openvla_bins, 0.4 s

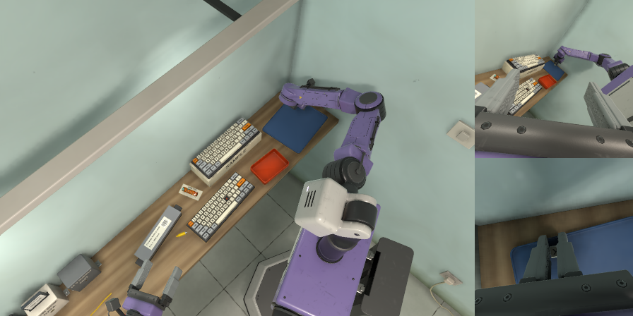R 296 -251 1625, 41 1 91, 72 61 -33, 15. L -202 296 966, 34 -77 53, 86 4 -50, 94. Base. Camera 1376, -3 -45 -89

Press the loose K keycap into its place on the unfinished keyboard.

127 126 122 128 128 128 35 128 128 128 128 128 128 255 128 128 128
